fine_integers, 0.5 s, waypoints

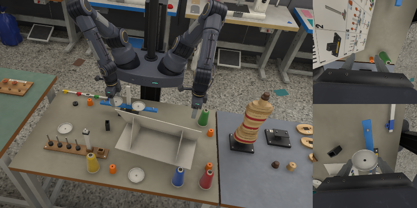R 341 -144 116, 2 13 -99, -100 9 -1, 77. L 458 296 237, 0 0 -100, -100 0 0, 60. Base. Camera 1323 175 1099, -71 -6 -70, -14 99 6
34099,-14420,11631,-20520,22372,1295,7687,45758,29619,23676,22159,-22261,-8,5961,0,0,0

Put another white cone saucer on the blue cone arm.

31847,-13325,10130,-21448,21520,1450,7109,45802,29571,23692,22129,-22216,56,5961,-19,0,-2
